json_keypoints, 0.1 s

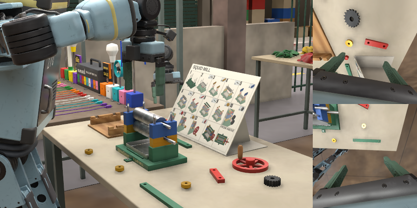R 397 -358 315, -1 0 -100, 70 -71 0, 106. L 488 433 104, 5 -26 -96, 97 24 -1, 110. Base. Camera 421 -1522 544, 1 97 -23, 100 -1 -2
{"right": {"points": [397.8, -357.3, 435.3, 352.9, -312.7, 315.4, 441.2, -402.4, 315.1]}, "left": {"points": [482.1, 465.2, 219.2, 551.6, 449.0, 102.9, 425.4, 417.9, 104.4]}, "base": [0.0, 0.0, 0.000]}

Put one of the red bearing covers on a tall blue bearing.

{"right": {"points": [397.9, -357.3, 435.2, 353.0, -312.7, 315.4, 441.4, -402.4, 315.0]}, "left": {"points": [506.8, 479.0, 195.2, 577.6, 464.5, 79.4, 451.4, 433.4, 79.1]}}
